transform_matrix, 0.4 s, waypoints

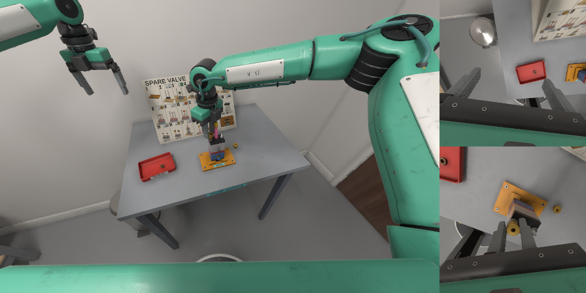R 560 35 166, 0 0 -100, 78 -62 0, 23. L 625 378 302, 0 0 -100, 0 -100 0, 110. Camera 137 1 530, 69 -1 -72, -1 -100 0
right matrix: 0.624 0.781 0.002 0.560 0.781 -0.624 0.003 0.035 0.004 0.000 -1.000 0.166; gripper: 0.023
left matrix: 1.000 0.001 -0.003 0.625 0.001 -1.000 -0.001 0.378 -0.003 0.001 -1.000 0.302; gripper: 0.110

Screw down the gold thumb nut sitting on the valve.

right matrix: 0.202 0.979 0.008 0.557 0.979 -0.202 0.003 0.036 0.005 0.007 -1.000 0.166; gripper: 0.038
left matrix: 1.000 0.001 -0.001 0.625 0.001 -1.000 0.000 0.378 -0.001 0.000 -1.000 0.302
